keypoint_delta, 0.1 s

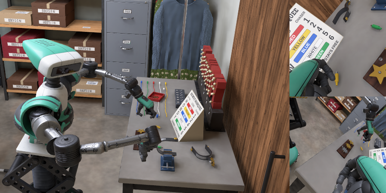R 31 886 1251, -1 100 7, -19 -7 98, 4, tips 18 33 106, 18 59 108, 7 45 64, -11 42 57, -22 41 52. L 55 967 1774, 1 100 4, -94 0 35, 29, tips 16 -16 107, 16 -78 108, 6 -43 74, -10 -41 66, -21 -39 60. Base. Camera 1033, 2 42 91, 100 -5 0

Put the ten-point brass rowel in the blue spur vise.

R500500500499500504501501495t500502499i501495497m500500500r501500499l501499500 L490499449503501500499500489t500500500i500500500m500500500r500500500l500500500 B500500500
